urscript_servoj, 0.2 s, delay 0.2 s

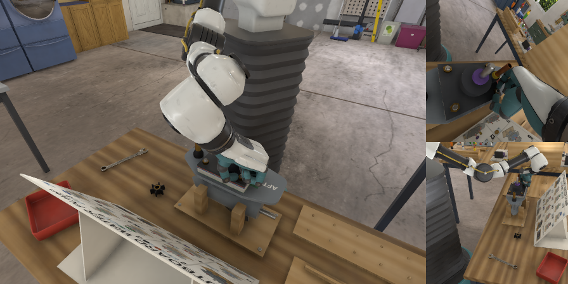R joints 41 31 58 61 -101 -85, 511 -399 191, 0 -1 -100, 24 97 -1, 5, tips 18 32 105, 18 61 107, 7 43 72, -10 40 64, -22 39 58. Torso joints 450. Base. Camera 797 -609 562, -71 35 -61, 44 90 1
servoj([0.7170, 0.5448, 1.0117, 1.0611, -1.7680, -1.4788])
rq_move(241)
set_thumb([0.018, 0.032, 0.105])
set_index([0.018, 0.061, 0.107])
set_middle([0.007, 0.043, 0.072])
set_ring([-0.010, 0.040, 0.064])
set_little([-0.022, 0.039, 0.058])
set_torso([0.450])
set_base([0.000, 0.000, 0.0000])

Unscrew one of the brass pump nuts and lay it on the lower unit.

servoj([0.3945, 0.6389, 1.4550, 1.0495, -1.3881, -0.7358])
rq_move(249)
set_thumb([0.018, 0.035, 0.106])
set_index([0.018, 0.059, 0.107])
set_middle([0.006, 0.043, 0.074])
set_ring([-0.010, 0.040, 0.066])
set_little([-0.021, 0.039, 0.058])
set_base([0.000, 0.000, 0.0005])
